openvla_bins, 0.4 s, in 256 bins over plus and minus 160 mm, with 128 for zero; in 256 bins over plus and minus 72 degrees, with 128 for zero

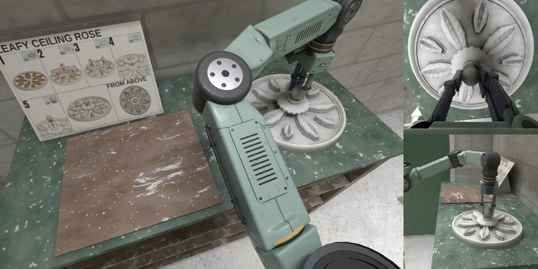R 315 -146 659, 2 60 80, -16 -79 59, 34. Base. Camera 553, -2 -59 -80

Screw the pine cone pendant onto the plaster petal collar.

128 128 128 130 169 184 0 128 128 128
